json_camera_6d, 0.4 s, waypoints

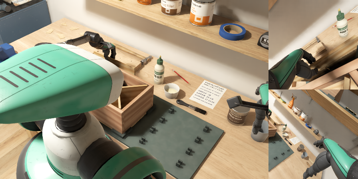R 338 57 763, 10 49 86, 31 -84 45, 96, tips 15 -12 123, 21 106 124, 4 106 125, -13 107 122, -28 104 102. L -136 -166 1576, 1 75 66, -58 54 -60, 12, tips 15 -33 125, 24 -59 126, 6 -59 126, -10 -40 66, -21 -39 59. Base. Camera 1062, 0 -75 -66
{"right": {"position": [0.338, 0.057, 0.763], "rotation": [-0.947, -0.220, 0.232, 0.305, -0.841, 0.447], "gripper": 0.096, "thumb": [0.015, -0.012, 0.123], "index": [0.021, 0.106, 0.124], "middle": [0.004, 0.106, 0.125], "ring": [-0.013, 0.107, 0.122], "little": [-0.028, 0.104, 0.102]}, "left": {"position": [-0.136, -0.166, 1.576], "rotation": [0.813, 0.381, -0.441, -0.582, 0.543, -0.605], "gripper": 0.012, "thumb": [0.015, -0.033, 0.125], "index": [0.024, -0.059, 0.126], "middle": [0.006, -0.059, 0.126], "ring": [-0.010, -0.040, 0.066], "little": [-0.021, -0.039, 0.059]}, "base": [0.000, 0.000, 0.000]}

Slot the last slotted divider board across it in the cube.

{"right": {"position": [0.338, 0.057, 0.762], "rotation": [-0.947, -0.214, 0.239, 0.304, -0.839, 0.451], "gripper": 0.096, "thumb": [0.015, -0.012, 0.123], "index": [0.021, 0.106, 0.124], "middle": [0.004, 0.106, 0.125], "ring": [-0.013, 0.107, 0.122], "little": [-0.028, 0.104, 0.102]}, "left": {"position": [-0.136, -0.166, 1.575], "rotation": [0.813, 0.381, -0.441, -0.583, 0.543, -0.605], "gripper": 0.000, "thumb": [0.015, -0.036, 0.124], "index": [0.024, -0.054, 0.125], "middle": [0.006, -0.054, 0.125], "ring": [-0.010, -0.040, 0.066], "little": [-0.021, -0.039, 0.059]}, "base": [0.000, 0.000, 0.000]}
